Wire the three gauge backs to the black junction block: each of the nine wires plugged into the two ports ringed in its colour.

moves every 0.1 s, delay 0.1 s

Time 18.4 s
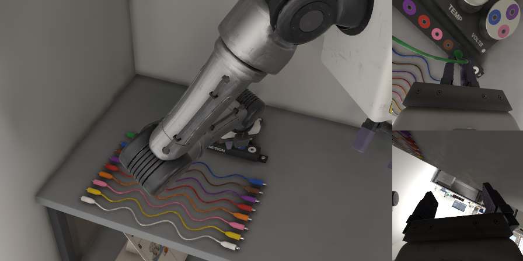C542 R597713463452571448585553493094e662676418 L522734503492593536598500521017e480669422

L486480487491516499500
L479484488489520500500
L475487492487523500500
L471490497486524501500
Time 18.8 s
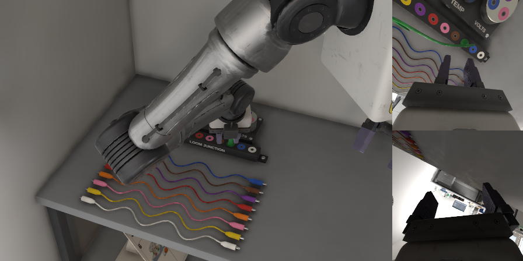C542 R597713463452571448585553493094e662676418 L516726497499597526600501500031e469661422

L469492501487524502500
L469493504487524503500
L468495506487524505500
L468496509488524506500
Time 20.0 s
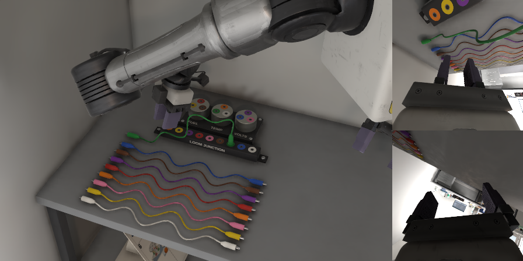C542 R597713463452571448585553493094e662676418 L478721507472595484550500413031e459645446

L473505514496524513500
L474507515497523513500
L475508515498523513500
L477510514499524513500e501498507
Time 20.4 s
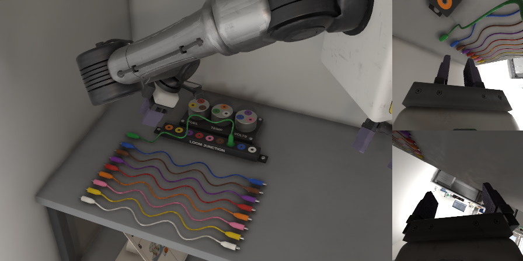C542 R597713463452571448585553493094e662676418 L466724513451587492517500401031e460644451

L479512513501524513500e501499506
L481515512502523513500
L485517509502521512500
L490514506502517509500
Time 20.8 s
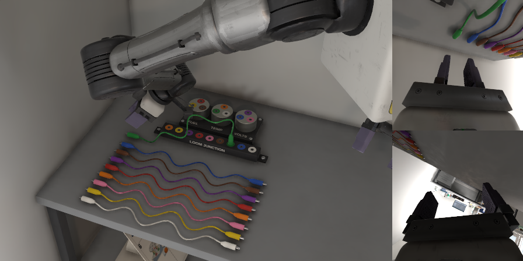C542 R597713463452571448585553493094e662676418 L457729519435575512483500402031e461644454

L493509504502511506500
L497505502501505503500
hold
hold
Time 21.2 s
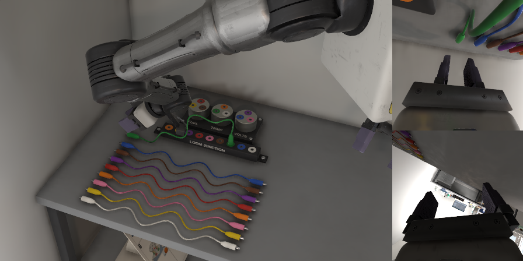C542 R597713463452571448585553493094e662676418 L454733521431568525465500406031e462646454

hold
L500503500500502499493
L501507501500504498500
L502513501499506497500
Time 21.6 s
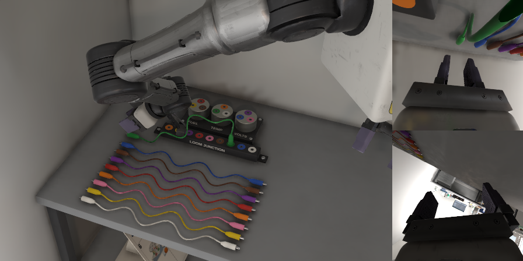C542 R597713463452571448585553493094e662676418 L454734521433569526464500407031e462646454

L503516502499506497500
L502516501499505498500
L501514500
L500511499
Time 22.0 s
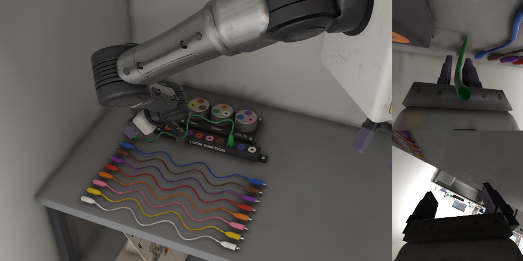C542 R597713463452571448585553493094e662676418 L455740521437572530457500410024e464648454

L500507500
hold
hold
L500500500500500500476
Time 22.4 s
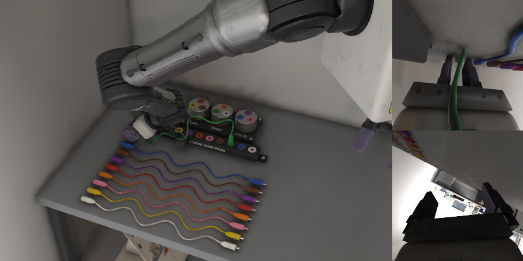C542 R597713463452571448585553493094e662676418 L455743521437572530457500410024e466650455

hold
hold
hold
hold
hold
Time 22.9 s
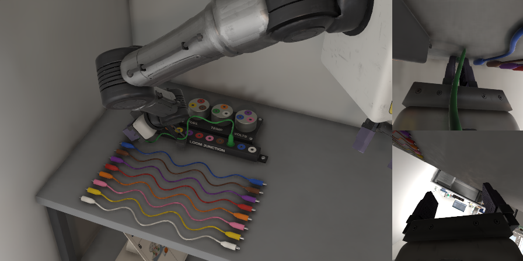C542 R597713463452571448585553493094e662676418 L455743521437572530457500410012e466650455

hold
hold
L501495500499500499500
L501488500499500497500
L503475500497499492500
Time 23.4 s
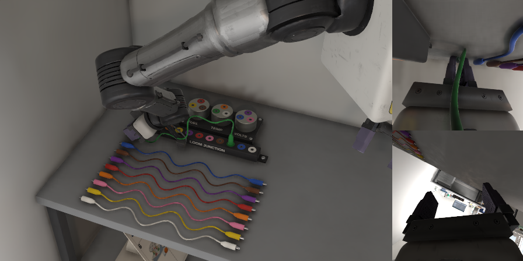C542 R597713463452571448585553493094e662676418 L455742521438572530457500410011e465649454

L506463499494498487500
L510454500491497481500
L513450501489496476500
L515448501489496474500
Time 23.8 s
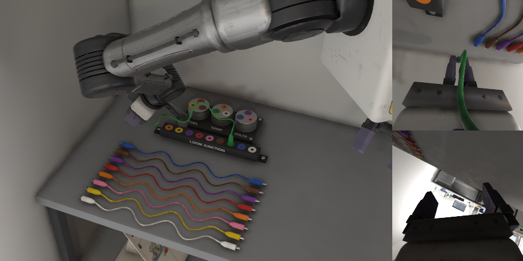C542 R597713463452571448585553493094e662676418 L457728521451584522459500409011e456639451

L516448502489497474500
L517449503490497473500e487471499
L518450505490496473500
L520452506490496473500
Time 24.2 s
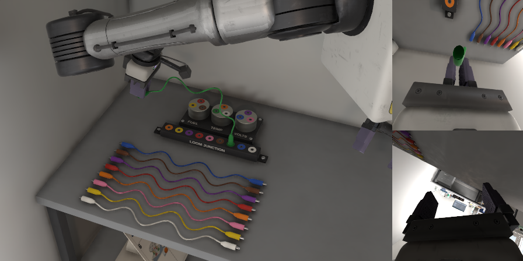C542 R597713463452571448585553493094e662676418 L464707522484599506464500407011e449625449

L523455507491496473500
L527460510492496475500
L532467513493496478500
L540480516495496485500
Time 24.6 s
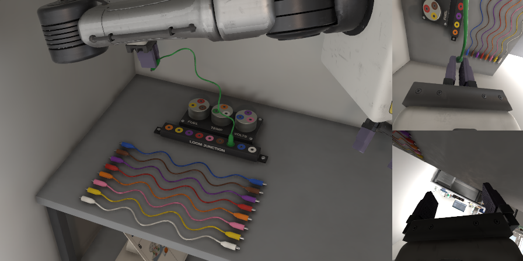C542 R597713463452571448585553493094e662676418 L473688524521598494469500405011e447620451

L545495517497496491500
L545514516499496496500e514513523
L541530514500496499500e516517521
L536542510500497500500e519522519
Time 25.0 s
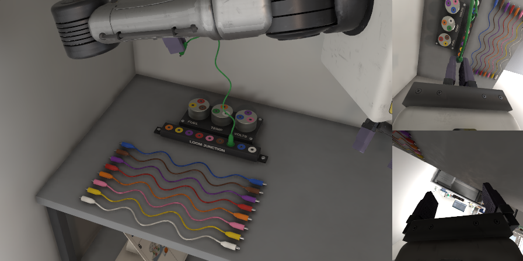C542 R597713463452571448585553493094e662676418 L491685531536593490475500403011e452623459

L531549507500498500500
L527552504
L524553502501499500500
L520551500
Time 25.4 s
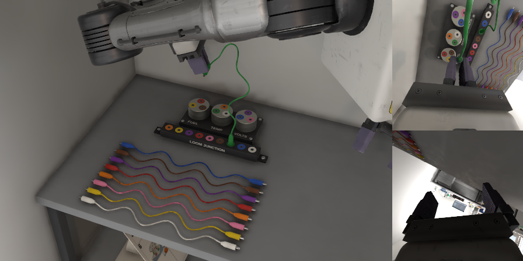C542 R597713463452571448585552493094e662676418 L505705534537592491478499402011e461634466

L516547499
L510537499
L505527499
L501517500
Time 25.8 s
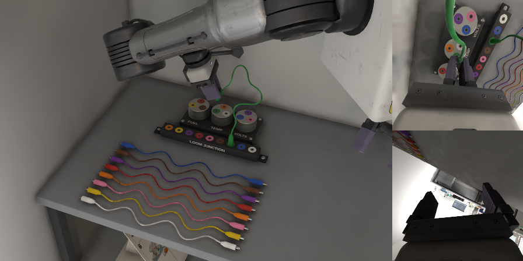C542 R597713463452571448585552493094e662676418 L512724534537592492478500402011e470645469

L500510500
hold
L500501500
hold
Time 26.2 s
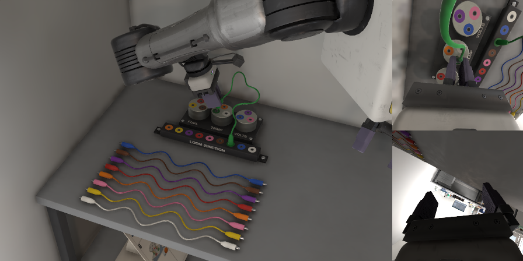C542 R597713463452571448585553493094e662676418 L512729534537593492479500402011e473647469

hold
L500502499
L500504499
L499506499
L499506499
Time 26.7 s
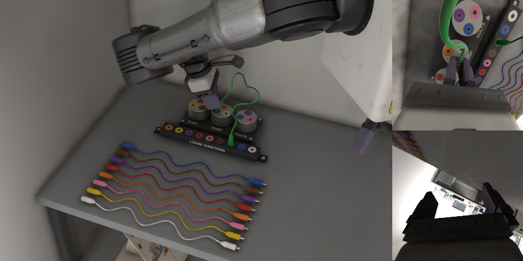C542 R597713463452571448585553493094e662676418 L512730534537593492479500402011e473647469

L498505499e500499502
L496504499500500501500
L494504500
L491504500
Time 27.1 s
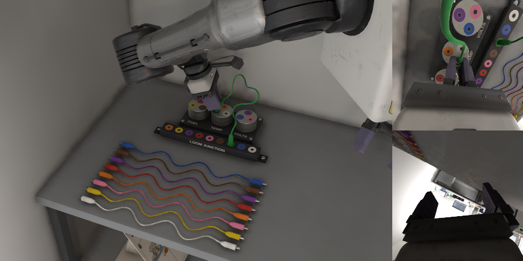C542 R597713463452571448585553493094e662676418 L512731534538592492478500402011e473647470

L488504501
L488504500
L493504499
L499504498
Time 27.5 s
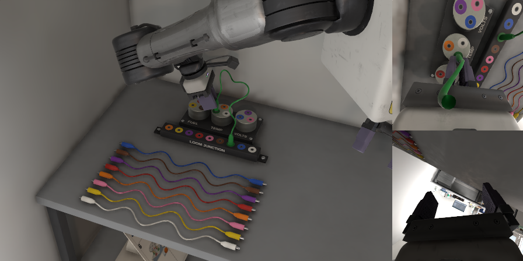C542 R597713463452571448585553493094e662676418 L509731535538592492478500402011e473647470

hold
L500504498
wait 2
L500506498
L501509497
L501510497
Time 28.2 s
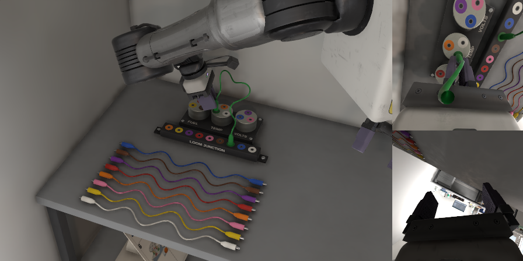C542 R597713463452571448585553493094e662676418 L509731535537592492478500402011e473647470

L501511497
L501511496
hold
hold
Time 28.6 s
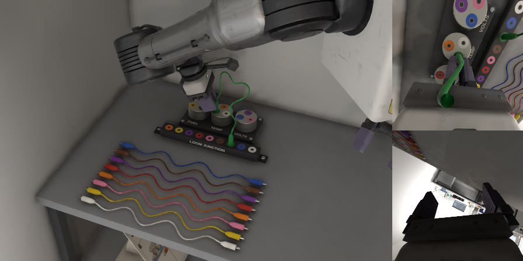C542 R597713463452571448585553493094e662676418 L509733535538592492479501402011e474648470

L502508496
L503509495
hold
hold
L503509495
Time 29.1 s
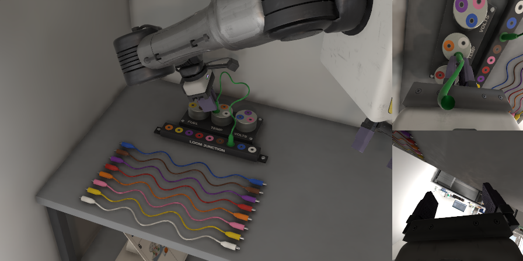C542 R597713464452571448585553493094e662676418 L509733535537592492479501402011e474648470

hold
hold
L502505498
L500501500499500501510
L500501500500500501506
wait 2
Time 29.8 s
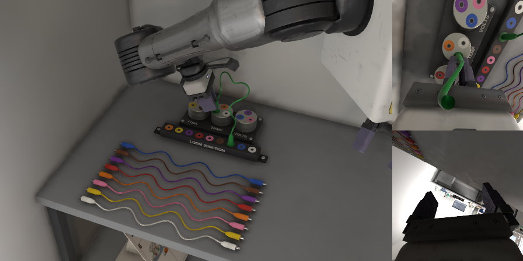C542 R597713463452571448585553493094e662676418 L509733535537593492479500402011e474648470

L500500500
hold
hold
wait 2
L498496501
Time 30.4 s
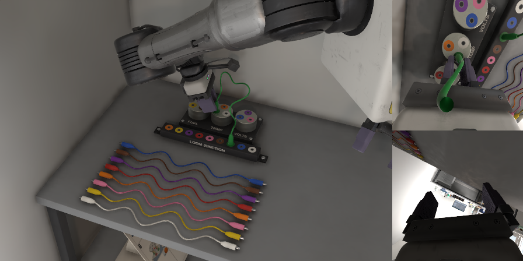C542 R597713463452571448585553493094e662676418 L509733534537593492479500402017e474648470

L496490501
L493481502
L490473502
L486464504
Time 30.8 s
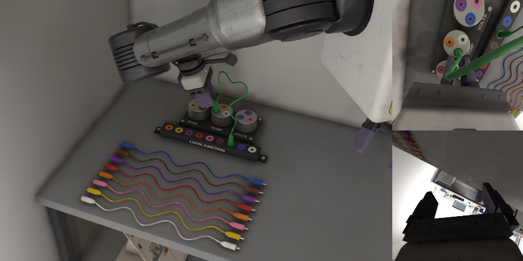C542 R597713463452571448585553493094e662676418 L507727535536593492479500402017e472646470

L483458504
L481454504e479474496
L482453502499499500514
L486456498499494500500
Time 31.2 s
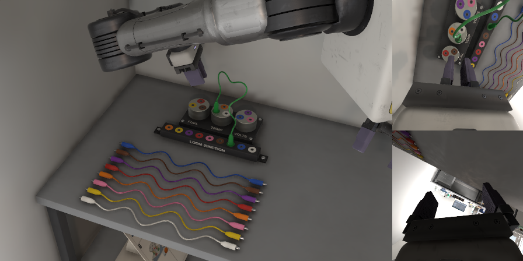C542 R597713463452571448585553493094e662676418 L500709537536593493479500402017e463637467

L491462493500488499500
L499470485500481499500
L505478479500475500500
L511485475500473500500
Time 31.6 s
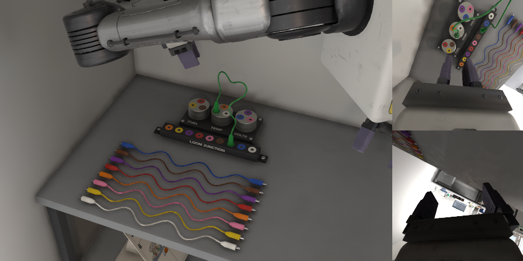C542 R597713463452571448585553493094e662676418 L497694533537593500500500400029e455629460

L514489472500472499500
L517493470500472499500
L518496469499471499500e491494474
L519499470498472501500
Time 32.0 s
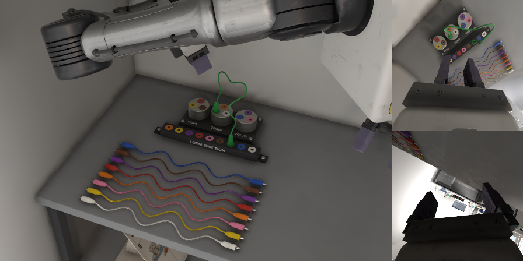C542 R597713463452571448585553493094e662676418 L503690520534593515539501408031e448626446

L519500471497473503500
L519503472494473505500
L518504473492474507500
L518505475490475508500
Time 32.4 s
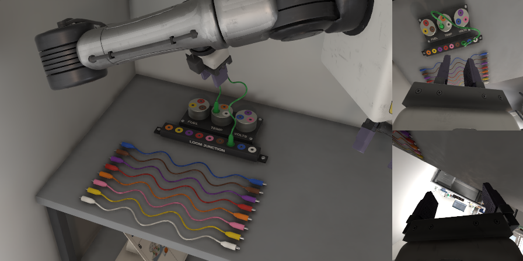C542 R597713463452571448585553493094e662676418 L511690508521595521572499431031e447627440

L518506475488475508500
L517508475487475507500
L517510476486475506500
L517512477486475504500
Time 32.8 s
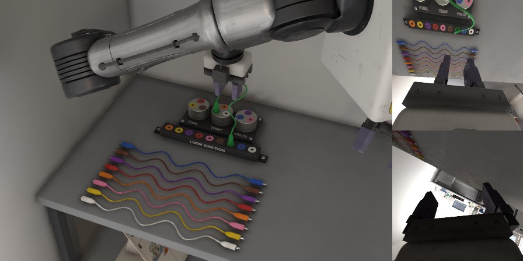C542 R597713463452571448585553493094e662676418 L518693497504599509592499461031e451634443

L517513478486475503500
L516515480486475502500
L516516481485475501500
L516518483485476499500e512516502
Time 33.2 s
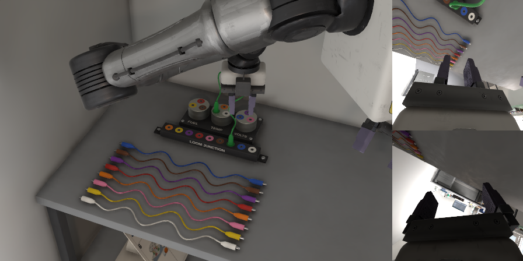C542 R597713463452571448585553493094e662676418 L525699488500599489600499497031e457643447

L515519484486476498500
L513521486486475497500
L512522488486475496500
L511523491487476494500
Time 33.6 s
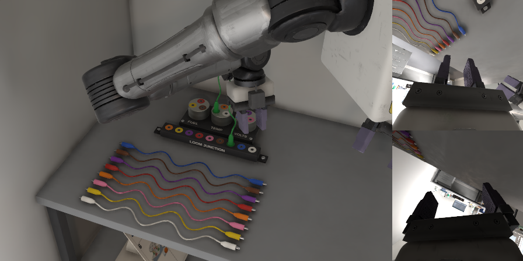C542 R597713463452571448585553493094e662676418 L531707482511595470595499533031e462650446

L509524492488476493500
L508525493489475492500
L507526495489475491500
L506526497490476490500
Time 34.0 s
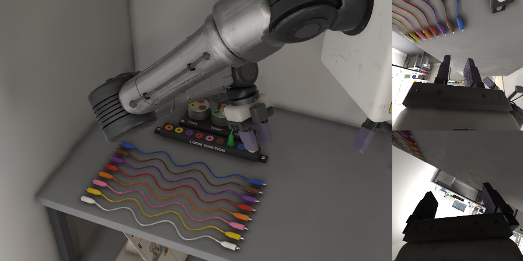C542 R597713463452571448585553493094e662676418 L535717479533586462577499564031e465655440

L504526499491476489500
L503526499492476489500
L502525500493478490500
L502519501495483492500
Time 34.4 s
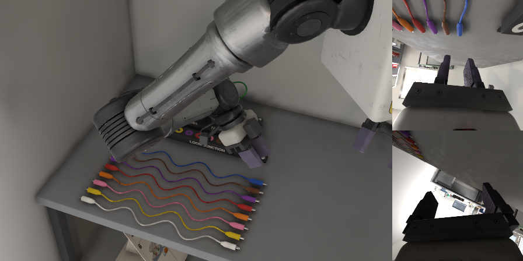C542 R597713463452571448585553493094e662676418 L537729478558574467550500587031e468660432

L501512501498489494500
L500506500499495497500
L500502500500498499500
hold
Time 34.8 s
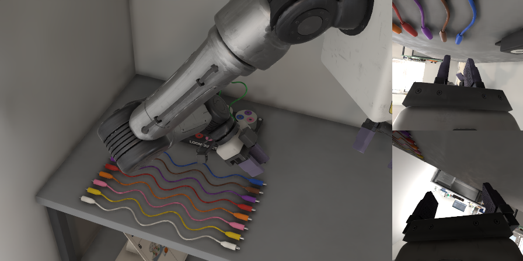C542 R597713463452571448585553493094e662676418 L537733478568568472537500593031e471662428

hold
L499503499500500500493
L499507498
L500513497
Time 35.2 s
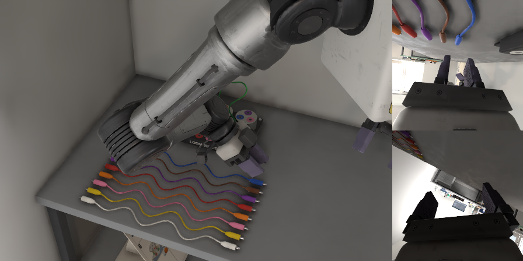C542 R597713463452571448585553493094e662676418 L537734478568568473537500593030e471662428

L500516497500501501500
L500517498
L499515499
L500511499
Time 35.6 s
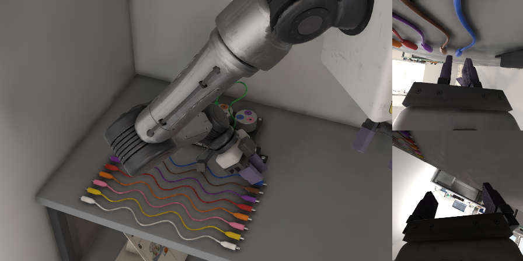C542 R597713463452571448585553493094e662676418 L537740477567569473538500593024e473665428

L500506500
L500503500
hold
L500500500
